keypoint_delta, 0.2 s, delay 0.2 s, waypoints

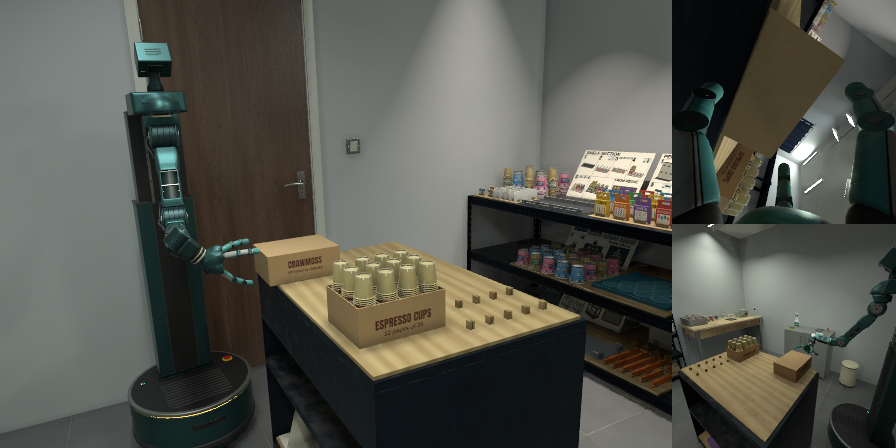R -313 445 1535, 91 12 40, 11 -99 5, 148, tips 0 -84 152, 73 42 153, -73 42 153. Base. Camera 534, -1 22 98, 100 5 0

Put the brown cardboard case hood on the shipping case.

R506503503500499501499499500t500500500i500500500m500500500 B500500499
